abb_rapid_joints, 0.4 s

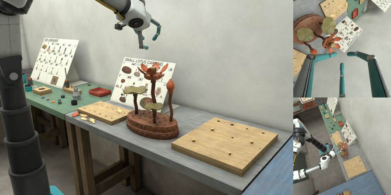R joints 57 114 -80 121 -28 26 109, 452 -384 427, 66 49 -57, 51 27 82, 40, tips 0 -26 199, 23 13 200, -23 13 200. Torso joints 487. Base. Camera -303 -1208 543, 63 71 -31, 74 -68 -4
MoveAbsJ [56.5,114.2,-80.3,121.1,-27.9,26.3,108.5], vmax, fine, tool0;
g_MoveTo 39.7;
Set_thumb [0.0,-26.3,199.5];
Set_index [22.7,13.1,199.9];
Set_middle [-22.8,13.2,199.7];
Set_torso [486.9];
Set_base [0.0,0.0,0.0];

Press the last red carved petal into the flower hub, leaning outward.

MoveAbsJ [56.1,108.0,-79.9,119.7,-33.5,30.4,111.5], vmax, fine, tool0;
Set_thumb [0.0,-26.4,199.5];
Set_index [22.8,13.1,199.8];
Set_middle [-23.3,13.0,199.6];
